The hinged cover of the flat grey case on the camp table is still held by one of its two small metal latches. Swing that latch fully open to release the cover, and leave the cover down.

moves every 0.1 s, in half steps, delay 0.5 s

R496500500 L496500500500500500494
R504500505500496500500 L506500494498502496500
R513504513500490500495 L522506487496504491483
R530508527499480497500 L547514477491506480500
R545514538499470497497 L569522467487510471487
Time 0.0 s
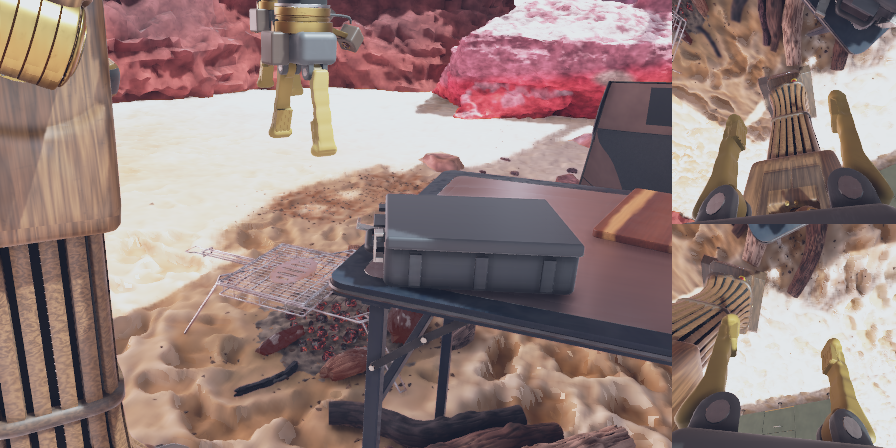C519 R489538431498600500551501414100e432433451 L474532512500600500551500414100e405447534

R556518550499464495500 L585526460485512463500
R560520555499460497497 L592530455484514460486
R561522558499460497500 L595532454484514457500
R562524556500458496497e568546527 L596534453482514459486
R562526556500458496500e568550527 L595536454484514457500
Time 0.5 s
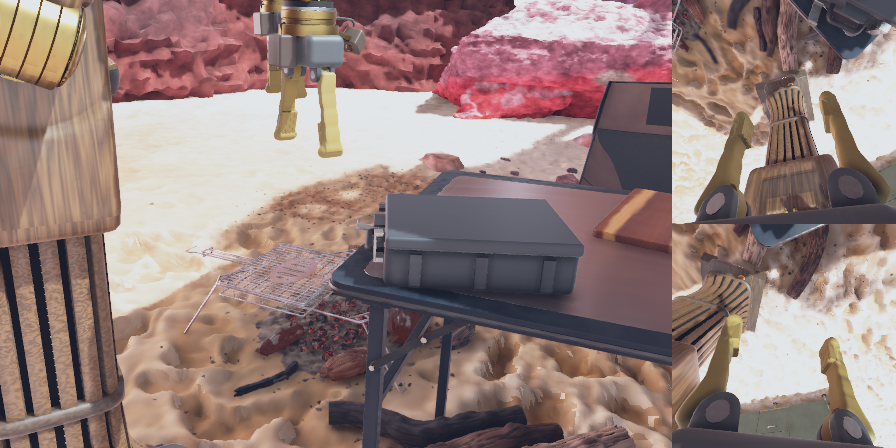C519 R492539434499600499558500419092e435434451 L480534509507600496549493413072e407449534

R562528556499458495497e570552528 L593538453482514459487
R559532557499458495500e570554523 L591540454482514456500
R560534555499458495497e571558522 L591542454482514456487
R557538553500460496500e572562520 L586548454482514456500
R555542552500460496497 L583552454482514456486
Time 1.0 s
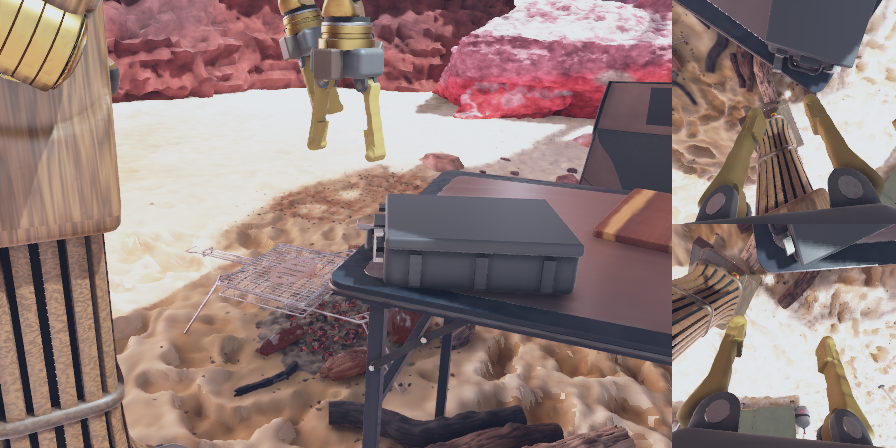C519 R505543445501600499578498438086e443439454 L499540501532593483536472411047e414457534

R553548548500458496500 L578556456482514456500
R549556546500458496500 L571562456482514456493
R540558538500460496500 L559562461484514460500
R530558527500466496496 L546560467484512465495
R518550517499472497500 L531552476488510469500
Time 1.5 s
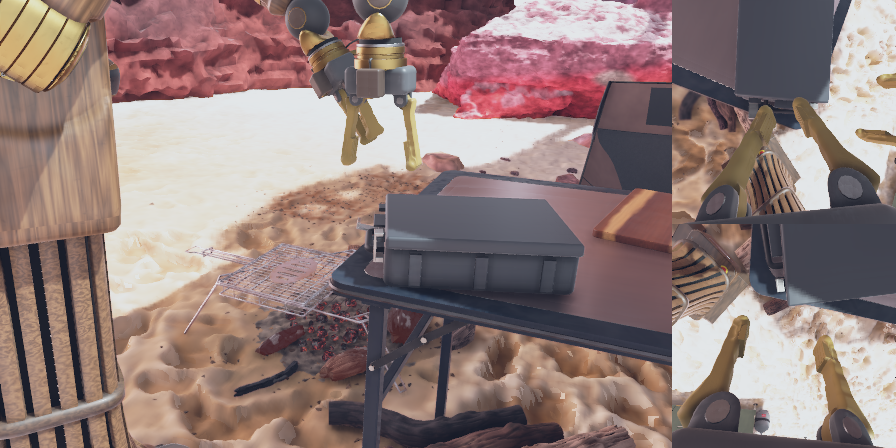C519 R517551456504600498592495462077e453446456 L518549492554578469517454413014e422471534

R508542510499478497500 L516542484491506476500
R502528504499486497500 L506528490494504483500
L496514491
hold
R497500498
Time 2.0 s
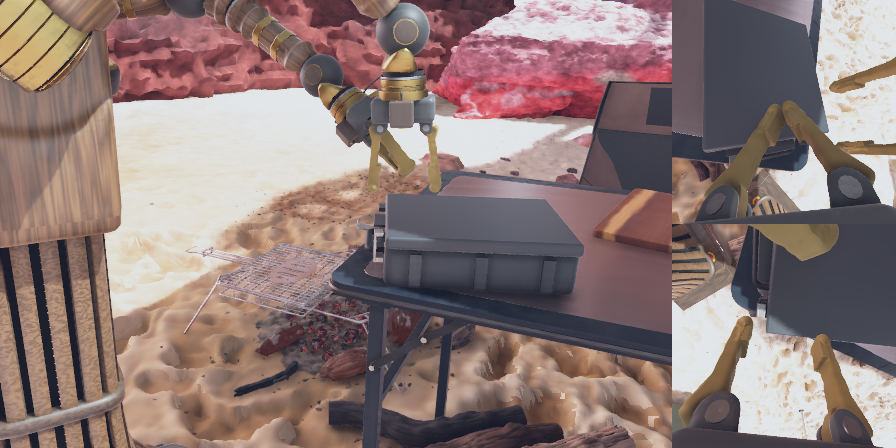C519 R525562464507600499599493487073e462454457 L531562485567559455496443418000e429495537

hold
hold
hold
hold
R495496497
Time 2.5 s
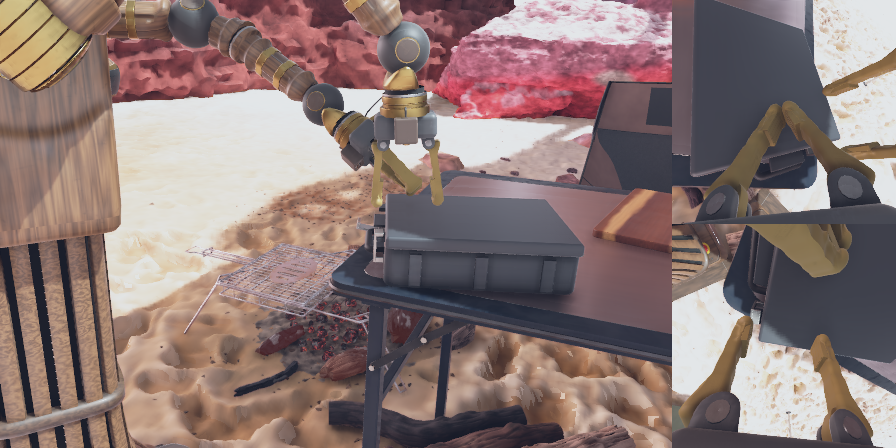C519 R526566465508600499599492493073e464456456 L532566485570553453491441420000e429503539

L489490491
R495496497
hold
hold
R497500498 L488496493
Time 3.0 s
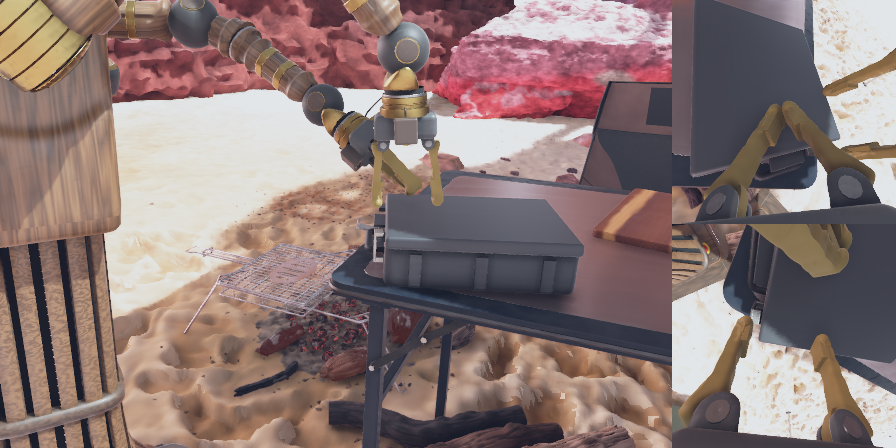C519 R526566464508600499599492493073e464456456 L532566485570553453491441420000e429503539

R499514495 L490510494
R501530491 L491524495
R502542489 L493534496
R501548491 L491534495
R499548495 L490528494
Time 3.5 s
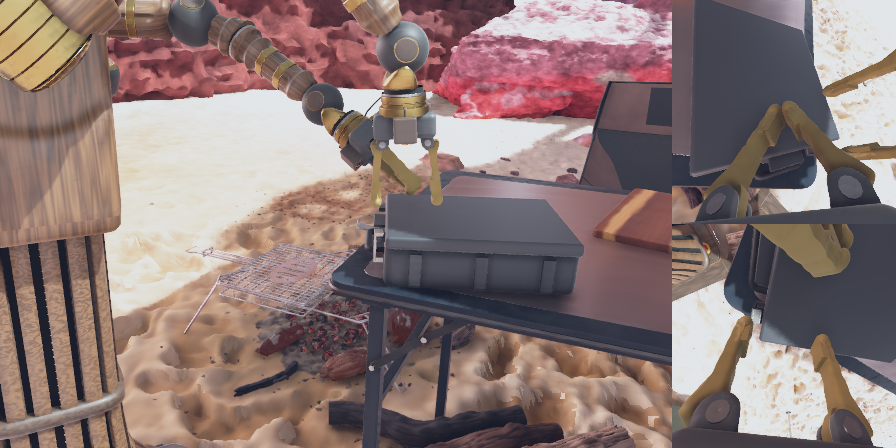C519 R526565464508600499599492493073e464456456 L532566485570553453491441420000e429502539

R498550496 L490520494
R499544497 L488514493
R499540497
R498538499
R496538500500500500504
